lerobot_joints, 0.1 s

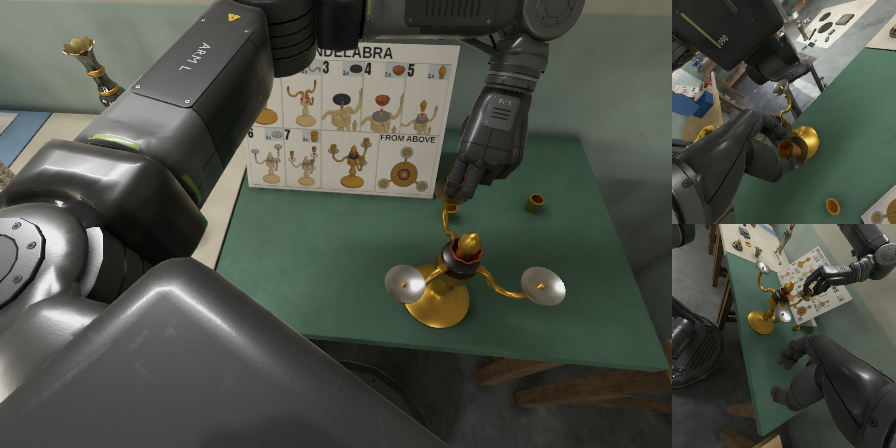R joints 106 79 -104 120 117 -60 -45, 353 -259 222, 0 0 -100, 21 98 0, 34, tips 14 23 124, 24 71 125, 7 71 125, -10 40 66, -21 39 59. L joints 94 21 -95 73 128 -101 -110, 431 78 213, 0 0 -100, 97 26 0, 18, tips 18 -32 124, 23 -67 125, 5 -62 125, -10 -41 57, -21 -40 52. Torso joints 295. Base. Head 35 57. Camera 69 38 611, 41 32 -85, 58 -82 -3
{"right_j1.pos": 105.8, "right_j2.pos": 79.3, "right_j3.pos": -104.3, "right_j4.pos": 119.7, "right_j5.pos": 117.0, "right_j6.pos": -59.6, "right_j7.pos": -45.2, "right_grip.pos": 35, "right_thumb_x.pos": 14.4, "right_thumb_y.pos": 22.6, "right_thumb_z.pos": 124.1, "right_index_x.pos": 24.0, "right_index_y.pos": 71.4, "right_index_z.pos": 125.1, "right_middle_x.pos": 6.8, "right_middle_y.pos": 71.2, "right_middle_z.pos": 125.4, "right_ring_x.pos": -9.9, "right_ring_y.pos": 40.0, "right_ring_z.pos": 65.9, "right_little_x.pos": -21.3, "right_little_y.pos": 39.3, "right_little_z.pos": 59.3, "left_j1.pos": 94.3, "left_j2.pos": 20.7, "left_j3.pos": -94.7, "left_j4.pos": 73.4, "left_j5.pos": 127.6, "left_j6.pos": -100.6, "left_j7.pos": -110.0, "left_grip.pos": 19, "left_thumb_x.pos": 17.8, "left_thumb_y.pos": -31.5, "left_thumb_z.pos": 123.9, "left_index_x.pos": 23.2, "left_index_y.pos": -66.6, "left_index_z.pos": 125.3, "left_middle_x.pos": 5.4, "left_middle_y.pos": -62.1, "left_middle_z.pos": 124.7, "left_ring_x.pos": -9.8, "left_ring_y.pos": -41.1, "left_ring_z.pos": 56.9, "left_little_x.pos": -21.3, "left_little_y.pos": -40.4, "left_little_z.pos": 51.7, "t1.pos": 295.1, "forward.pos": 0.0, "left.pos": 0.0, "turn_left.pos": 0.0, "pan.pos": 35.3, "tilt.pos": 56.6}

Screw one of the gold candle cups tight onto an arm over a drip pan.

{"right_j1.pos": 105.9, "right_j2.pos": 79.3, "right_j3.pos": -104.3, "right_j4.pos": 119.8, "right_j5.pos": 116.9, "right_j6.pos": -59.6, "right_j7.pos": -45.0, "right_grip.pos": 35, "right_thumb_x.pos": 14.6, "right_thumb_y.pos": 22.5, "right_thumb_z.pos": 124.1, "right_index_x.pos": 23.2, "right_index_y.pos": 71.8, "right_index_z.pos": 125.1, "right_middle_x.pos": 6.8, "right_middle_y.pos": 71.3, "right_middle_z.pos": 125.4, "right_ring_x.pos": -9.9, "right_ring_y.pos": 39.9, "right_ring_z.pos": 66.1, "right_little_x.pos": -21.2, "right_little_y.pos": 39.3, "right_little_z.pos": 59.2, "left_j1.pos": 94.2, "left_j2.pos": 19.1, "left_j3.pos": -94.5, "left_j4.pos": 72.5, "left_j5.pos": 126.1, "left_j6.pos": -104.2, "left_j7.pos": -115.2, "left_grip.pos": 3, "left_thumb_x.pos": 17.1, "left_thumb_y.pos": -61.3, "left_thumb_z.pos": 111.0, "left_index_x.pos": 21.4, "left_index_y.pos": -50.3, "left_index_z.pos": 120.2, "left_middle_x.pos": 5.5, "left_middle_y.pos": -49.4, "left_middle_z.pos": 118.6, "left_ring_x.pos": -9.8, "left_ring_y.pos": -42.2, "left_ring_z.pos": 56.1, "left_little_x.pos": -20.7, "left_little_y.pos": -40.1, "left_little_z.pos": 51.8, "t1.pos": 295.2, "forward.pos": 0.0, "left.pos": 0.0, "turn_left.pos": 0.0, "pan.pos": 35.3, "tilt.pos": 56.6}
